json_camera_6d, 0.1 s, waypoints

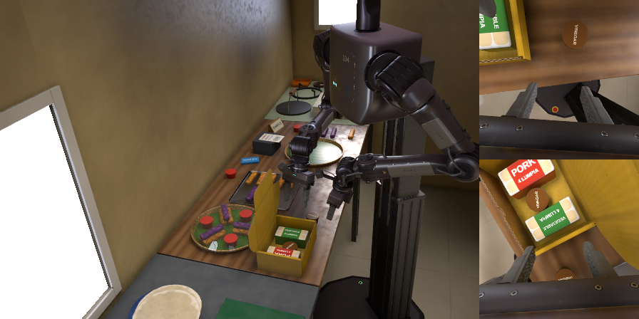R 203 152 1569, -7 95 29, -70 -25 67, 69. L 343 187 1577, -8 75 66, 52 -53 67, 62. Base. Camera 1853, -9 -87 -48
{"right": {"position": [0.203, 0.152, 1.569], "rotation": [-0.711, 0.160, -0.685, -0.700, -0.252, 0.668], "gripper": 0.069}, "left": {"position": [0.343, 0.187, 1.577], "rotation": [-0.848, -0.401, 0.347, 0.523, -0.531, 0.666], "gripper": 0.062}, "base": [0.000, 0.000, 0.000]}

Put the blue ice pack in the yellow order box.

{"right": {"position": [0.218, 0.102, 1.629], "rotation": [-0.806, 0.125, -0.578, -0.586, -0.302, 0.752], "gripper": 0.076}, "left": {"position": [0.332, 0.170, 1.590], "rotation": [-0.851, -0.397, 0.344, 0.519, -0.533, 0.668], "gripper": 0.082}, "base": [0.000, 0.000, 0.000]}
